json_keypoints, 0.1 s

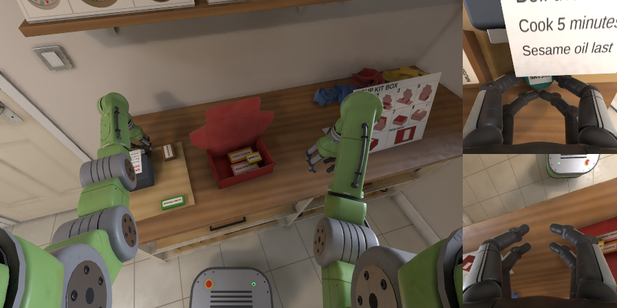R 458 -301 171, 0 -1 -100, 0 100 -1, 32, tips 18 -24 146, 18 24 147, -18 24 147, -18 -24 147. L 624 401 31, 0 0 -100, -23 97 0, 35, tips 18 25 146, 18 -26 146, -18 -7 141, -18 7 141. Base. Head 0 55. Camera 106 1 744, 57 0 -82, 0 -100 0
{"right": {"points": [458.1, -300.0, 291.3, 458.2, -326.8, 171.5, 458.1, -274.4, 171.2], "thumb": [18.4, -24.0, 146.3], "index": [18.4, 24.3, 146.6], "middle": [-18.4, 24.4, 146.5], "ring": [-18.4, -24.2, 146.5]}, "left": {"points": [623.9, 400.7, 151.5, 617.5, 427.6, 31.5, 630.3, 374.2, 31.4], "thumb": [18.5, 25.0, 146.4], "index": [18.4, -26.0, 146.1], "middle": [-18.4, -7.1, 141.2], "ring": [-18.4, 7.1, 141.1]}, "base": [0.0, 0.0, 0.000], "head": [0.000, 0.961]}

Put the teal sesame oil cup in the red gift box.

{"right": {"points": [457.9, -300.2, 291.4, 458.0, -326.6, 171.5, 457.9, -274.6, 171.4], "thumb": [18.4, -23.5, 146.5], "middle": [-18.4, 23.7, 146.0], "ring": [-18.4, -23.9, 147.0]}, "left": {"points": [633.4, 401.3, 167.9, 628.7, 421.0, 47.9, 638.1, 382.0, 47.8], "thumb": [18.5, 10.5, 142.0], "index": [18.4, -4.9, 139.7], "middle": [-18.4, -5.5, 140.6], "ring": [-18.4, 5.4, 140.6]}}
